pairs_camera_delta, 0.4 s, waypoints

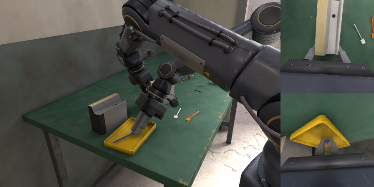R -13 123 679, -50 86 3, 51 32 -80, 14. L 35 -1 858, 37 76 53, 51 32 -80, 56. Camera 405, -5 -92 -40

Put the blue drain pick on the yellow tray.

R: position x=+0 y=+0 z=+0 rotation rx=+0.1 ry=+0.0 rz=+0.0 grip=+12 | L: position x=+0 y=+0 z=+0 rotation rx=+0.0 ry=+0.0 rz=-0.1 grip=-10
